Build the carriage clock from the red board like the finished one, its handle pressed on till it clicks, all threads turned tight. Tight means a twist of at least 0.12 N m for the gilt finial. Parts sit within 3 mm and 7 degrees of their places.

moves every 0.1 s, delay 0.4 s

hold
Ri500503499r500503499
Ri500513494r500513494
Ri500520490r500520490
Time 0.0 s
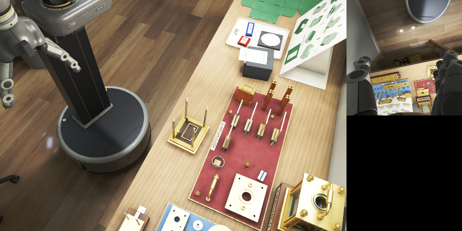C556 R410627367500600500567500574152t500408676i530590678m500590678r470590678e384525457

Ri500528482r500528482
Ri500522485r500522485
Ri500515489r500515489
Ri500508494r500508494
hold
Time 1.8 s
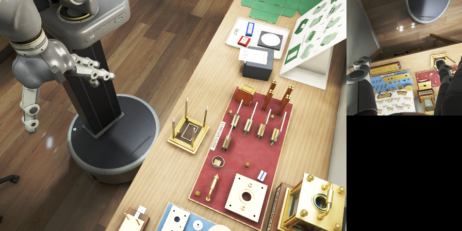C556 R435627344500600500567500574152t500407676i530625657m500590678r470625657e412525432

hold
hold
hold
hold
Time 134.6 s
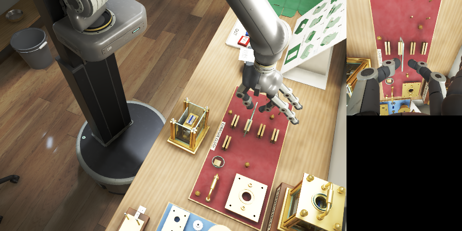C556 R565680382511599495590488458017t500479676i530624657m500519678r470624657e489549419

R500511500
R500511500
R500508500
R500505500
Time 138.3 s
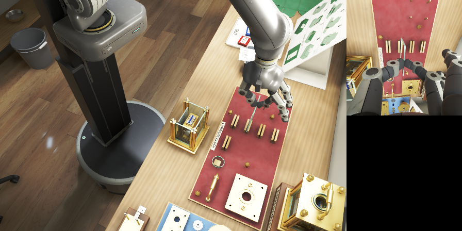C556 R564672382511599495590488458000t500489675i530594677m500508677r470595676e483543421

R457478497502502500500
R454482497502502500500
R453485498502502500500
R452487498
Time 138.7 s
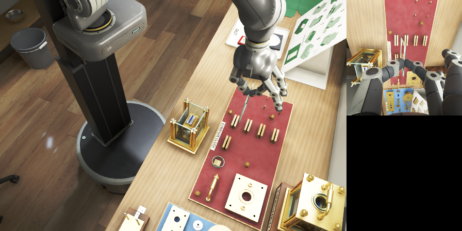C556 R553658382512599496589487456000t500489675i530594677m500508677r470595676e472535424

R452489498502502501500
R452491498502502501500
R452493497502502500500
R457498498
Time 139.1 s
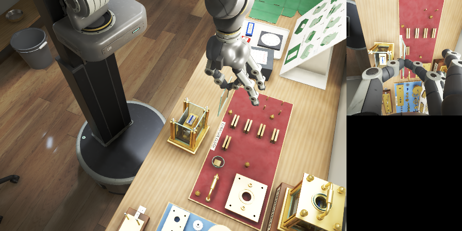C556 R530648381514599498587487453000t500489675i530594677m500508677r470595676e452526432

R465504499
R478510499
R489512499
R496508499
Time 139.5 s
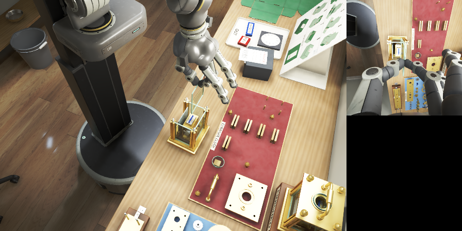C556 R509645380514599500586488450000t500489675i530594677m500508677r470595676e439522439

hold
R500500500
hold
R500501500
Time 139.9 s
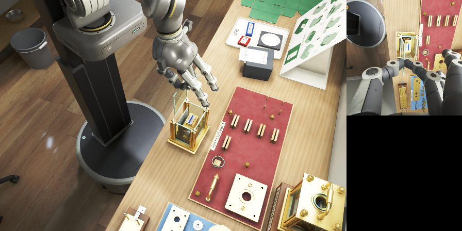C556 R501649380514599501586488450000t500489675i530594677m500508677r470595676e438522439

R500504500
R500507500
R500509500
R500509500
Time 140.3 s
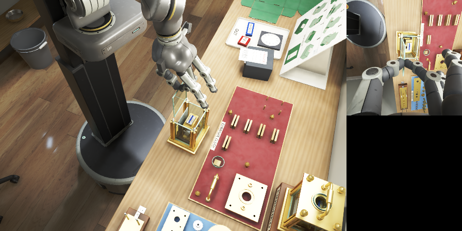C556 R501649379514599500586488450000t500489675i530594677m500508677r470595676e438522439

R500507500
R500506500
R499504499
hold
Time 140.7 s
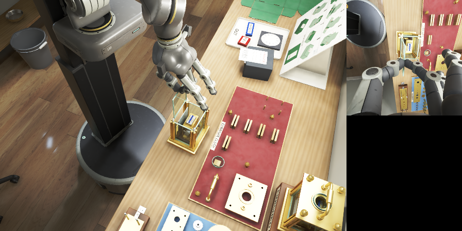C556 R501653379513599500586489450000t500489675i530594677m500508677r470595676e440523437

R499501499
R500501500500500501500
R501502501498500501500
R502502503497500502500t500517492m500475487
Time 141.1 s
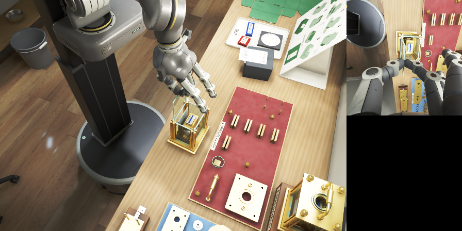C556 R501655379513599501586489450000t500489675i530594677m500508677r470595676e441523436

R502502505496500502500
R503502505496500502500
R502501503
hold
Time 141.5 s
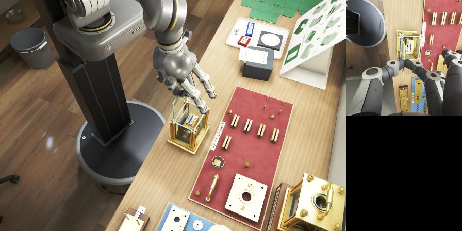C556 R501656379513599499586489450000t500489675i530594677m500508677r470595676e442523436

hold
R499506500
R500513500
R500521500
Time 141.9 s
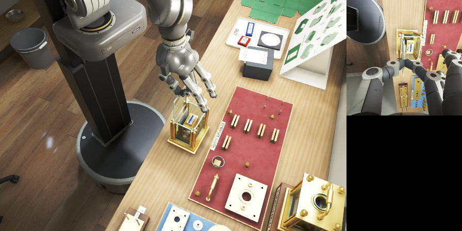C556 R502657381510599495586489451000t500489675i530594677m500508677r470595676e442523437

R500527500
R500531500
R500533500
R500530500
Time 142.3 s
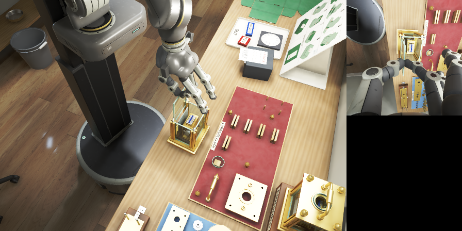C556 R501659381510599495586489451000t500489675i530594677m500508677r470595676e443523435

R500525500
R500518500
R500511500
R500505500
